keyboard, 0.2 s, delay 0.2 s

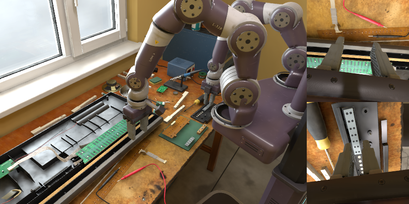R 317 740 1080, 0 100 1, 76 0 -65, 20. L -35 605 681, 0 100 0, -67 0 -75, 50. Base. Camera 1553, 2 57 82, 100 -4 0

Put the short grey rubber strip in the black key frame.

R> a18 s37 q1 z4
